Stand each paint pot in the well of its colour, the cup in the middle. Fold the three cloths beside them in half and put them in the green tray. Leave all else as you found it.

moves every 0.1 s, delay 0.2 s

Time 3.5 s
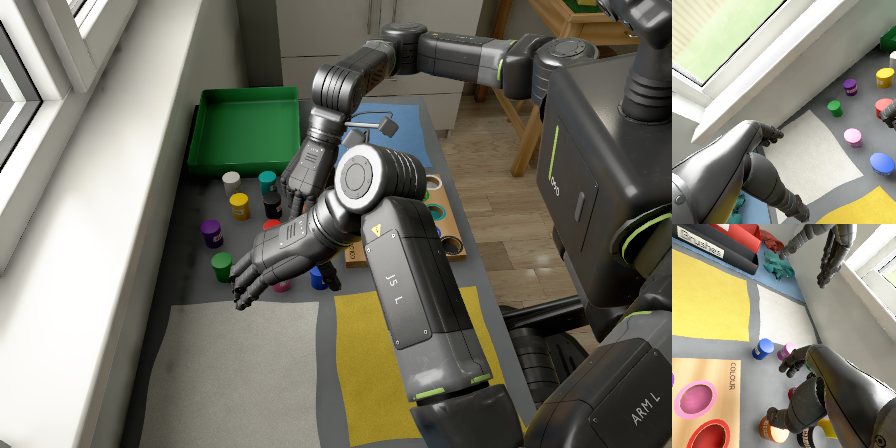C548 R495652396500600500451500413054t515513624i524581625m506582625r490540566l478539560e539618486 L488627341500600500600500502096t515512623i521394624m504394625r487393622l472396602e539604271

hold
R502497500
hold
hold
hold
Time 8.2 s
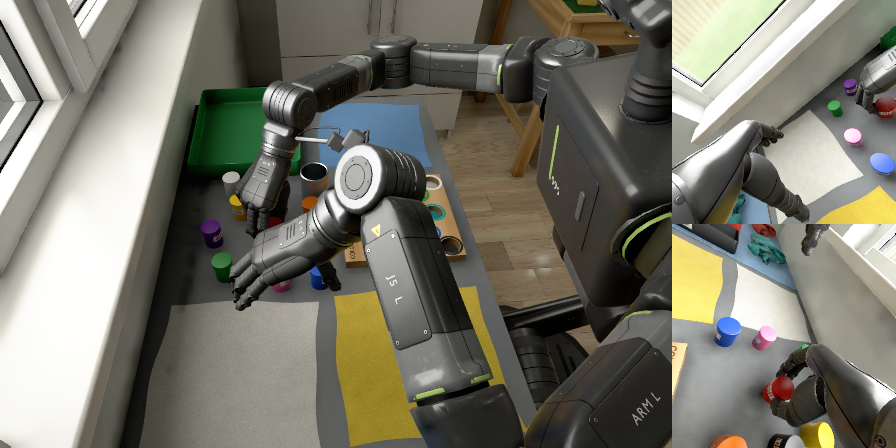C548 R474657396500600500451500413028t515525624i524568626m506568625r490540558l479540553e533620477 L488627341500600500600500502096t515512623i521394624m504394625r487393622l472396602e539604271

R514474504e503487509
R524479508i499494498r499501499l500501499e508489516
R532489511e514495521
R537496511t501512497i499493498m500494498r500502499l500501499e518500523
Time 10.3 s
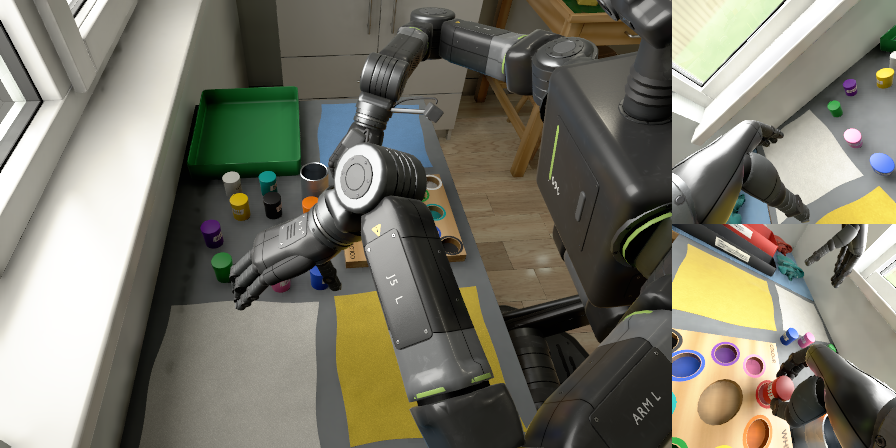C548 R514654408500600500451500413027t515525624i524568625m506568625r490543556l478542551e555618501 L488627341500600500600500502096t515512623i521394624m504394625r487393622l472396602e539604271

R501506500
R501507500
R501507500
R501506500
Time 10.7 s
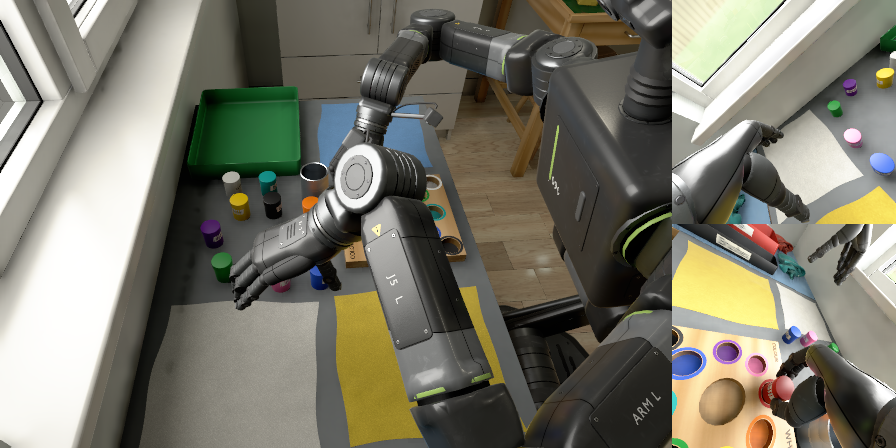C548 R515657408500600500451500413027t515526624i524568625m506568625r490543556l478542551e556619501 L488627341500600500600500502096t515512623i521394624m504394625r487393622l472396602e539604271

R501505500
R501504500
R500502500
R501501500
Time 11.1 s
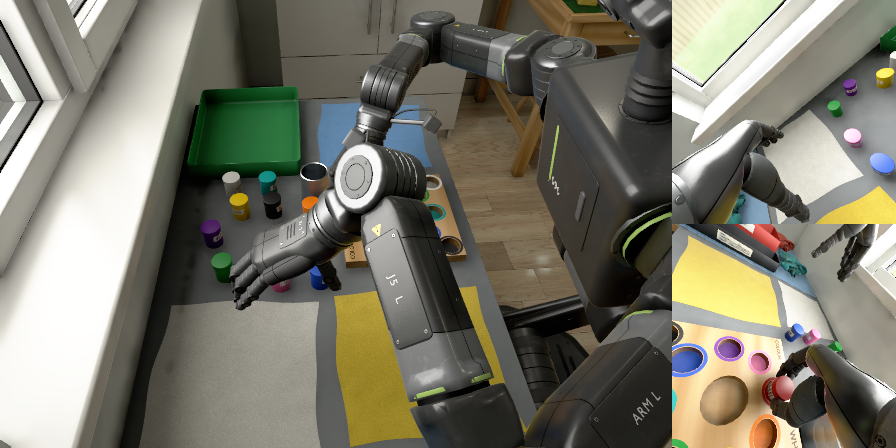C548 R515660408500600500451500413027t515525624i524568625m506568625r490543556l478542551e556620501 L488627341500600500600500502096t515512623i521394624m504394625r487393622l472396602e539604271

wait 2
Rt501510498i500495499m500495499
Rt500503500i500498500m500498500
Rt500499500i500501500m500501500
Rt500499500i499502500
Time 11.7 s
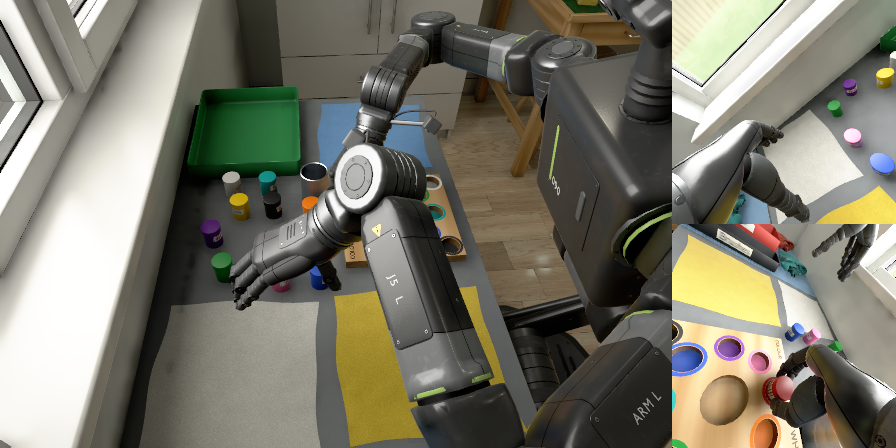C548 R515660408500600500451500413029t515524624i524568625m506568625r490543556l478542551e556620501 L488627341500600500600500502096t515512623i521394624m504394625r487393622l472396602e539604271

Rt500499500i500502500m500502500
Rt500498500i500502500m500503500
R501499499t500494500i500506500m500506500r500499501l500499501
Rt500494500i500507500m500506500r500499502
Rt500495500r500498506l500499504
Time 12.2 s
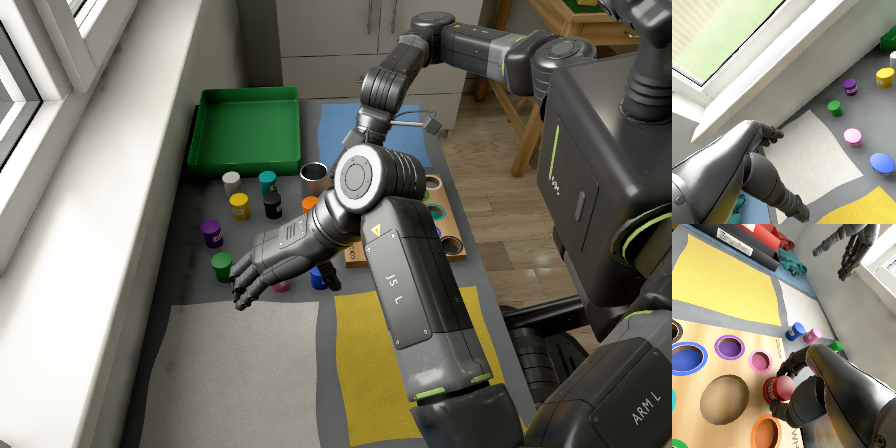C548 R515660409500600500451500413034t515522624i524571625m506571625r490543556l478542551e556620501 L488627341500600500600500502096t515512623i521394624m504394625r487393622l472396602e539604271

Rm500502500r500499504
Rl501499506
Rr500498503
R501497500r500498503l501499504
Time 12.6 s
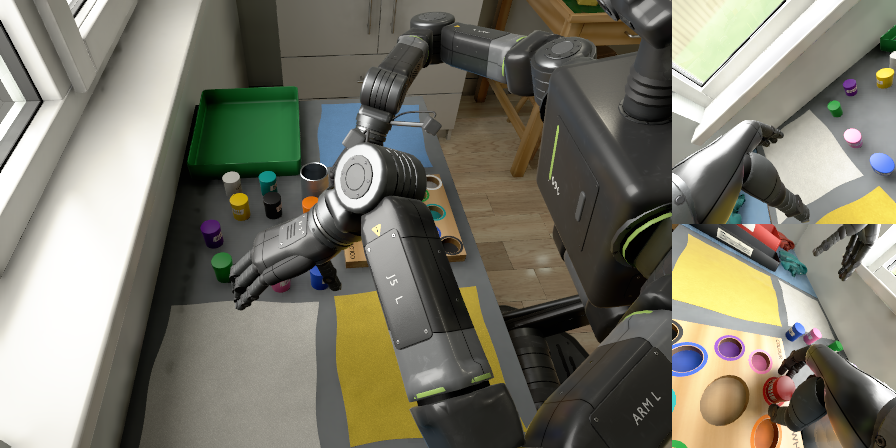C548 R515660408500600500451500413045t515517624i524577625m506577625r490541561l478540555e556620501 L488627341500600500600500502096t515512623i521394624m504394625r487393622l472396602e539604271

R501490500r500499503l500500502
R500481500l500500501e497490500
R498473498r500501501e493487498
R494471496500501500500t500497500i500503500m500503500r500501501
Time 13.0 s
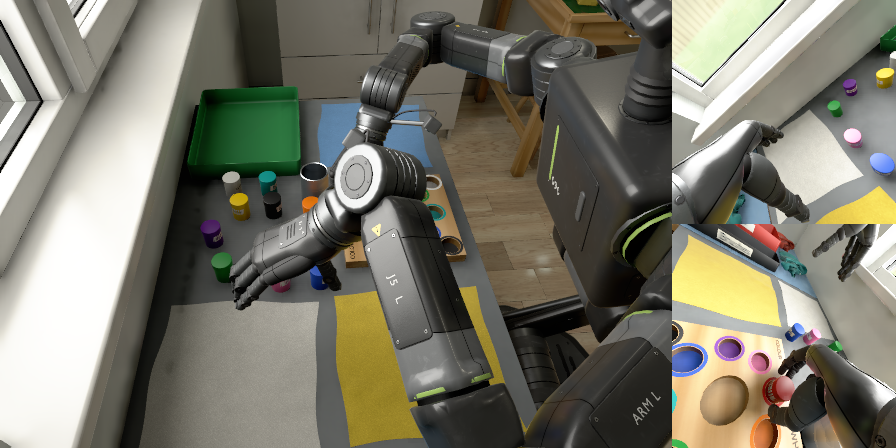C548 R515658408500600500451500413045t515517624i524577625m506577625r491539564l479539559e556618501 L488627341500600500600500502096t515512623i521394624m504394625r487393622l472396602e539604271

R483477491500502500500t500496500i500504500m500504500
R473485485500503500500r499500501
R465492480500503500500
R461497479500503500500
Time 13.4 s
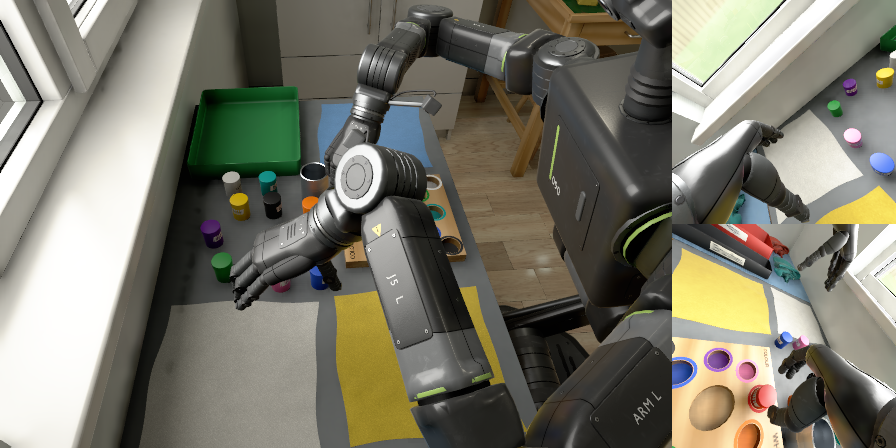C548 R509648406500600500449500414051t515514624i524580625m506580625r491540565l479539559e549615496 L488627341500600500600500502096t515512623i521394624m504394625r487393622l472396602e539604271

R459499478500503500500
R458499477500504501500e473498469
R457499477500504501500
R457499477500504501500
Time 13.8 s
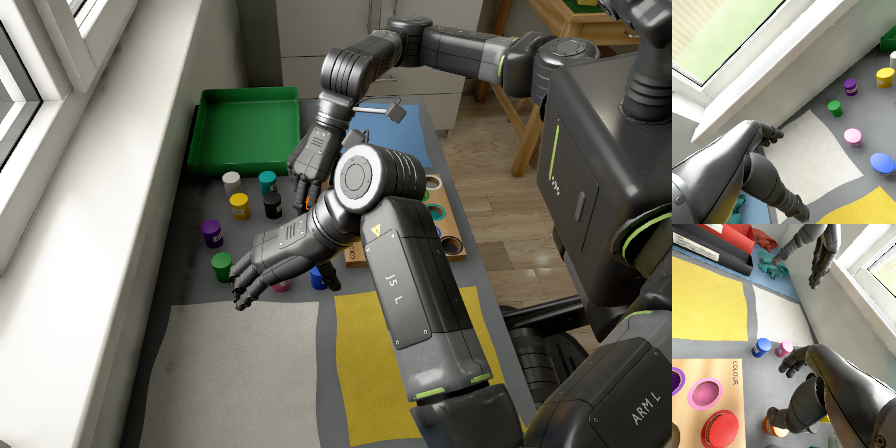C548 R493647397501600500446501416053t515513624i524581625m506581625r490540566l479539559e537616484 L488627341500600500600500502096t515512623i521394624m504394625r487393622l472396602e539604271

R458499477500504501500
R460499478500503501500
R462501480500503501500
R465504482500503501500
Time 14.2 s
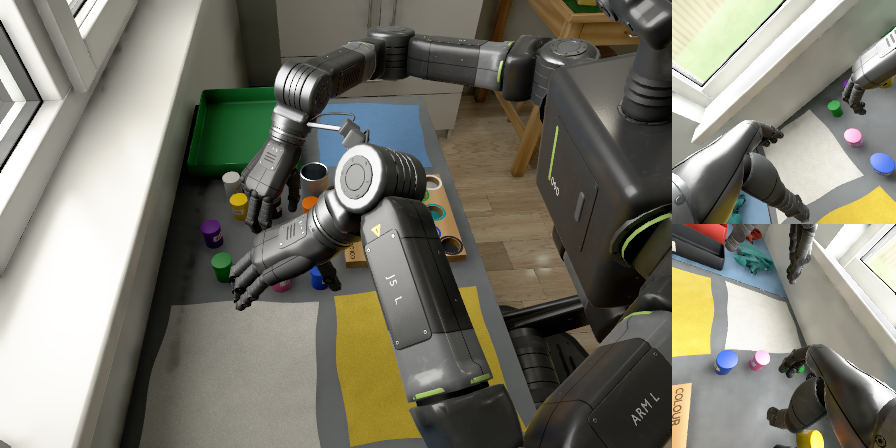C548 R477647388501600500442501419053t515513624i524581625m506581625r490540566l479539559e530615473 L488627341500600500600500502096t515512623i521394624m504394625r487393622l472396602e539604271

R469507484500503502500
R473510486499503502500
R478511489e494500477
R483510492
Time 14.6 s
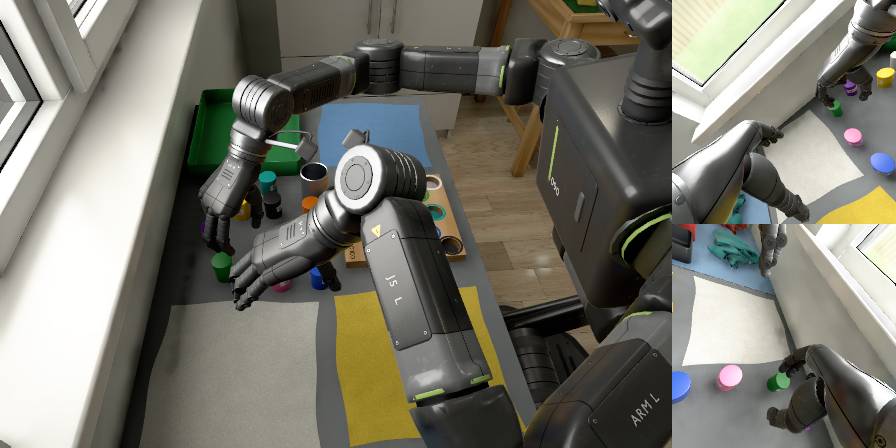C548 R460649380501600501438501422053t515513624i524581625m506581625r490540566l479539559e523615456 L488627341500600500600500502096t515512623i521394624m504394625r487393622l472396602e539604271

R490505496
hold
hold
hold
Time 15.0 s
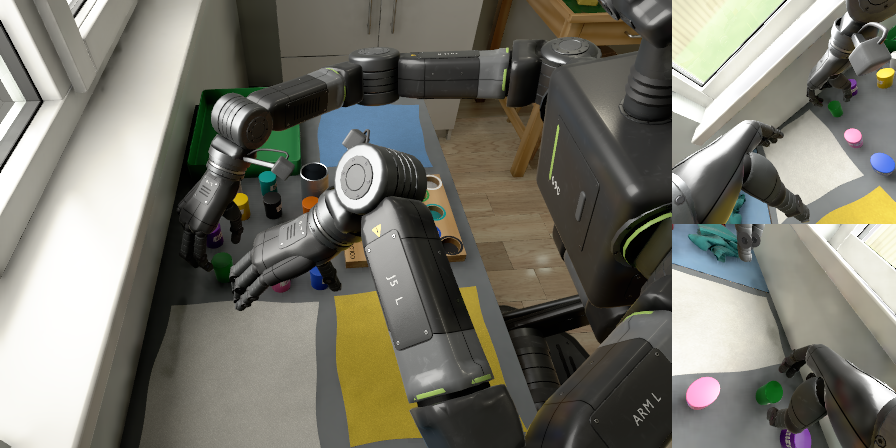C548 R454653376500600500437500422053t515513624i524581625m506581625r490540566l479539559e522615451 L488627341500600500600500502096t515512623i521394624m504394625r487393622l472396602e540604271

hold
R501507500
R501515500
R502519500
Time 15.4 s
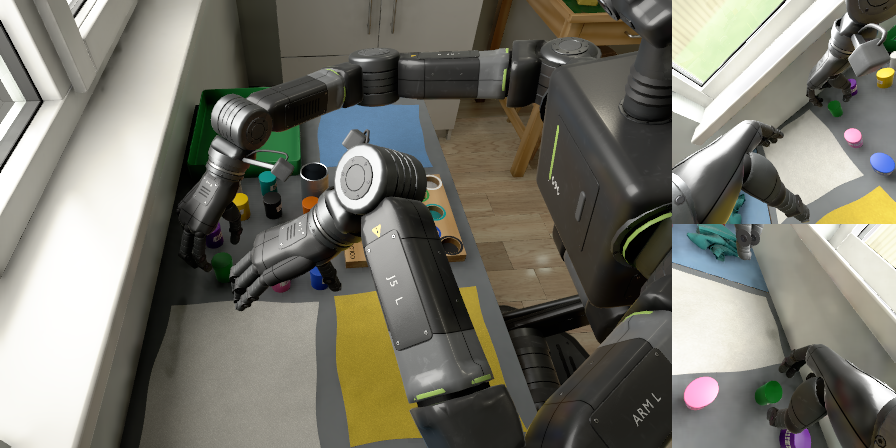C548 R454653376500600500437500422053t515513624i524581625m506581625r490540566l479539559e522616451 L488627341500600500600500502096t515512623i521394624m504394625r487393622l472396602e540604271

R502517500
R502510501
R501503501
hold
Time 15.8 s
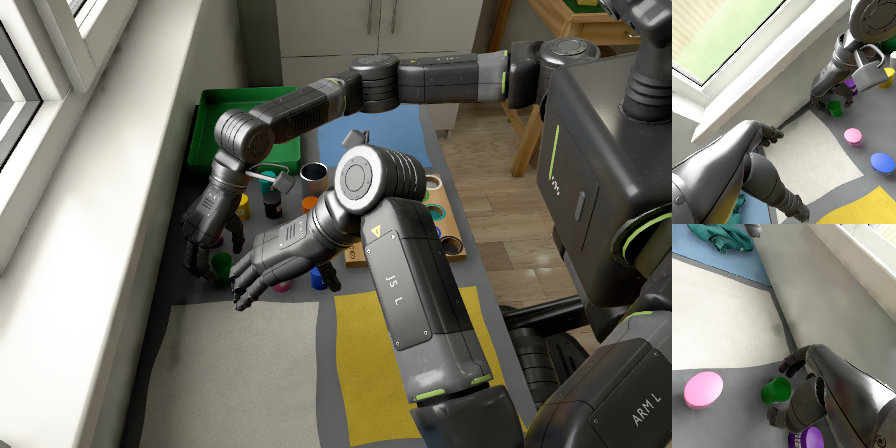C548 R454661376500600500437500422053t515513624i524581625m506581625r490540566l479539559e523619451 L488627341500600500600500502096t515512623i521394624m504394625r487393622l472396602e540604271

Rt500504500i500497500m500498500
Rt500506500i500495500m500495500
Ri500495500
Rt500504500i500495500m500495500
Rt500504500i500495500m500495500
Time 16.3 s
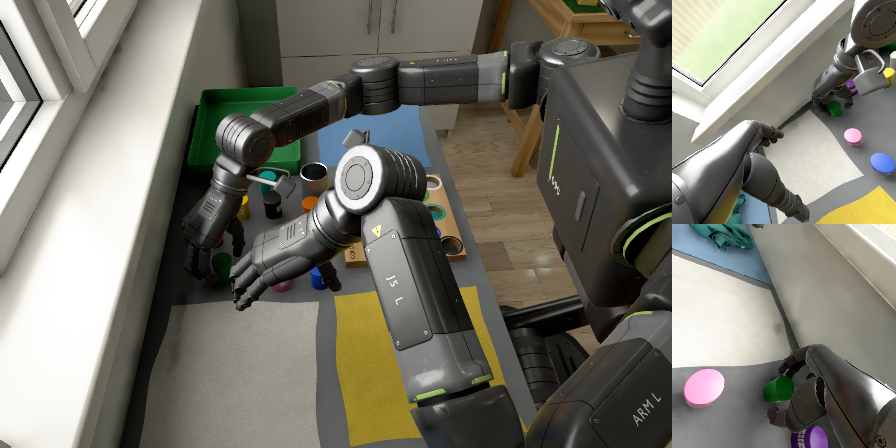C548 R454661376500600500437500422048t515516624i524578625m506579625r490540566l479539559e523620451 L488627341500600500600500502096t515512623i521394624m504394625r487393622l472396602e540604271

Ri500495500
Rt500504500i500495500m500495500
Rt500504500i500495500m500496500
Rt500504500i500495500m500496500
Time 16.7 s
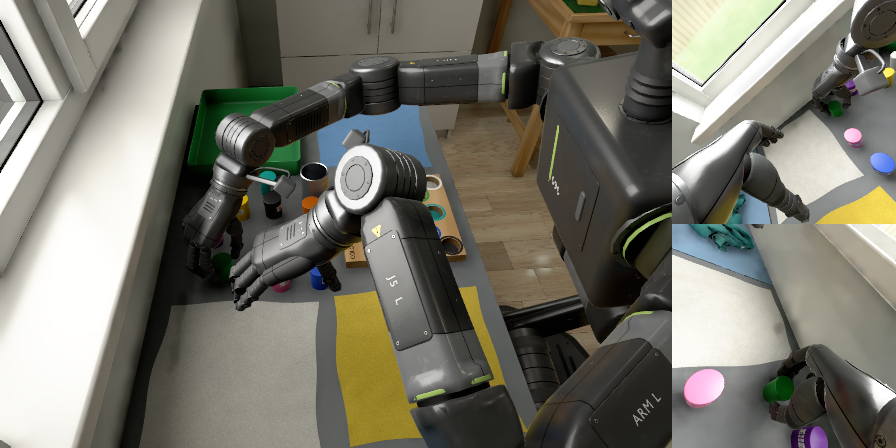C548 R454661376500600500437500422036t515521624i524572625m506572625r490540566l479539559e523619451 L488627341500600500600500502096t515512623i521394624m504394625r487393622l472396602e540604271

Rt500504500i500495500m500495500
Rt500501500i500499500m500499500
Rt501506499i499497499m500498499r500501499
Rt501512497i499495498m500496498r500500497l500500497
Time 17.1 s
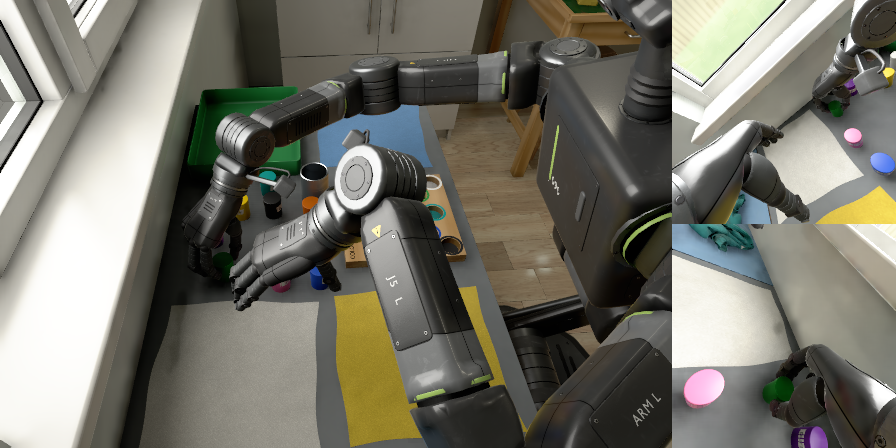C548 R454661376500600500437500422029t515523625i524567626m506568626r490540566l479539559e523619451 L488627341500600500600500502096t515512623i521394624m504394625r487393622l472396602e540604271

Rt501515496i499493498m500494498l501500497
Ri499493498r500500497
Rt501514497i499491498m500493498r500500497l501501498
Rl501501498
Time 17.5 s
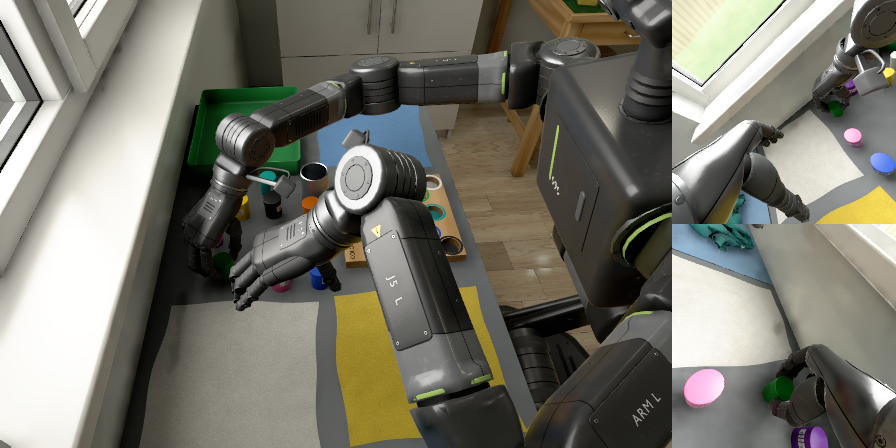C548 R454661376500600500437500422027t515525624i524567625m506568625r490540563l479539557e523620451 L488627341500600500600500502096t515512623i521394624m504394625r487393622l472396602e540604271

Rr500500497l500500498
Ri499492498r500501497l500500498
R501497500
R502491500r500501498l500501498
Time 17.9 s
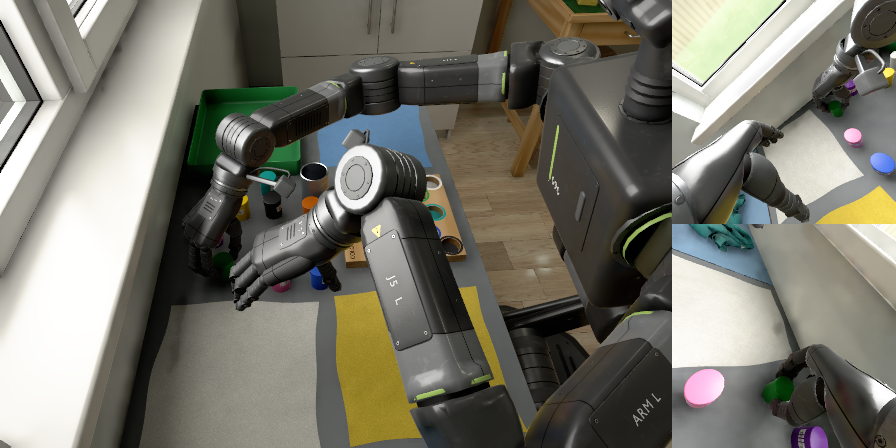C548 R454661376500600500437500422027t515525624i524566625m507568625r490540559l479540554e523620451 L488627341500600500600500502096t515512623i521394624m504394625r487393622l472396602e540604271

R503483500
R504478501
R506475502r500501499l500501498
R509473503500498500500
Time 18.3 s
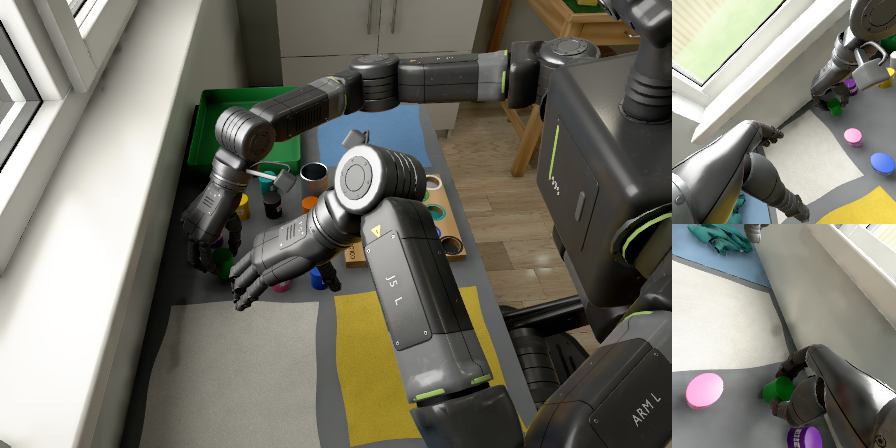C548 R455656376500600500437500422027t515525624i524566625m507568625r490541557l478541552e522617452 L488627341500600500600500502096t515512623i521394624m504394625r487393622l472396602e540604271

R513474505500496499500
R521481510500493500500r500501499
R528489514500491500500e507497525
R533496518500489500500
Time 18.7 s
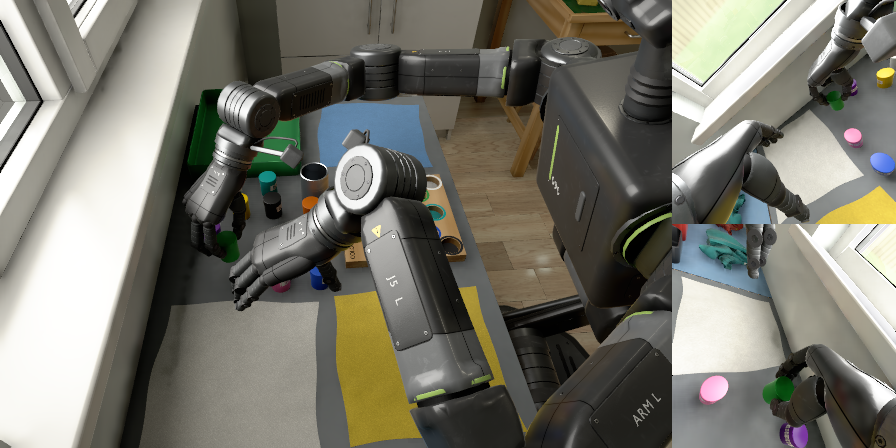C548 R460646378500600500441500419027t515525624i524566625m507568625r490542556l478542551e523614457 L488627341500600500600500502096t515512623i521394624m504394625r487393622l472396602e540604271

R535498519500488499500
R538499520500488499500
R539499521500488499500
R540499522500487500500
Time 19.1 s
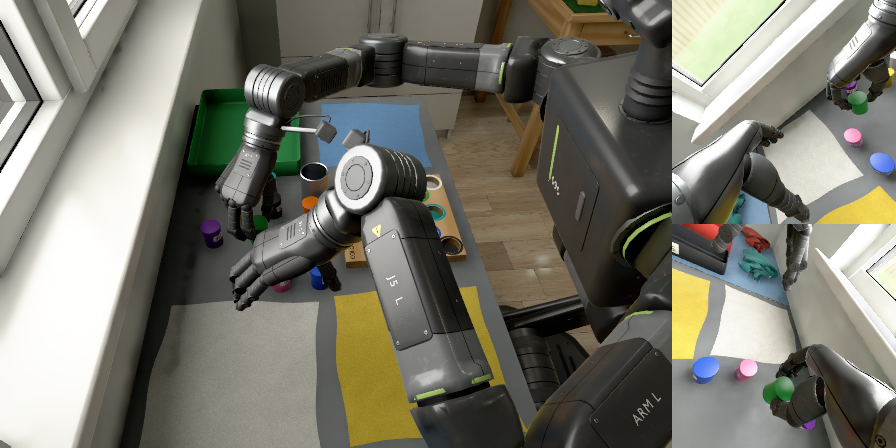C548 R472645385500600500453500412027t515525624i524566625m507568625r490542556l478542550e527614466 L488627341500600500600500502096t515512623i521394624m504394625r487393622l472396602e540604271

R541499522500487500500
R542499522500487499500
R542500522500486499500e519501526
R542500522500486499500
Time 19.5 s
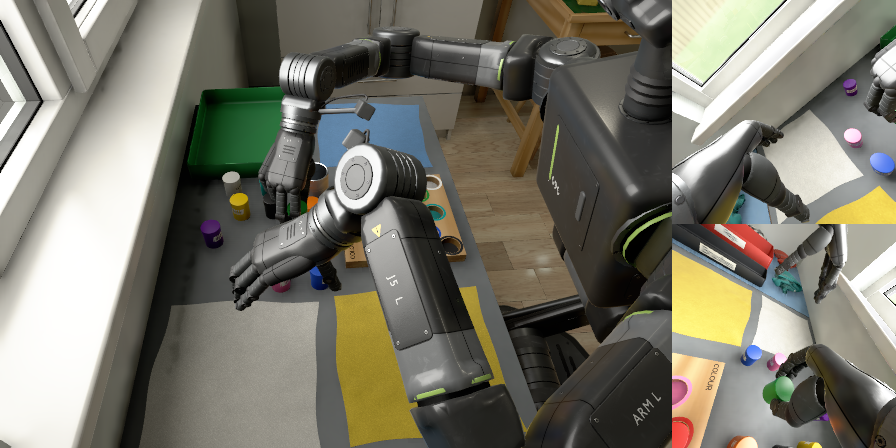C548 R489645394499600500470499405027t515525624i524566625m507568625r490542556l478542550e534617479 L488627341500600500600500502096t515512623i521394624m504394625r487393622l472396602e540604271

R542499522500486499500
R542499521500486499500
R542500521500487499500
R540499521500487499500
